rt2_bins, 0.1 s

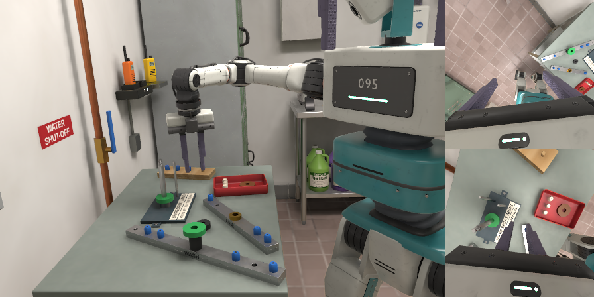R 372 -421 119, -6 -10 -99, -95 32 2, 34. L 381 206 455, 0 -1 -100, 29 -96 1, 128. Base. Camera 787 524 459, -46 -85 -27, -87 49 -6

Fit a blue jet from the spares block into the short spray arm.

0 120 112 127 131 126 136 188 128 128 128 128 128 128 0 128 128 128
